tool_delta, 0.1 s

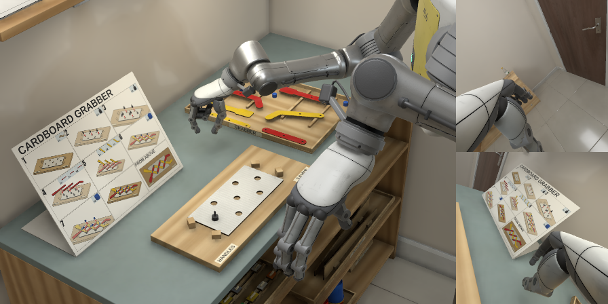R -96 1056 1597, -8 100 0, -100 -8 2, 15, tips 15 29 134, 16 73 135, 7 47 80, -11 44 72. L 94 679 742, 0 100 1, 72 -1 70, 104, tips 9 10 133, 25 -112 135, 6 -113 135, -11 -113 131. Base. Camera 1159, -2 58 82, 100 4 0

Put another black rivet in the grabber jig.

R442507500501498510499t500500500i500499500m500501500r500500500 L500500500500500500500 B500500500
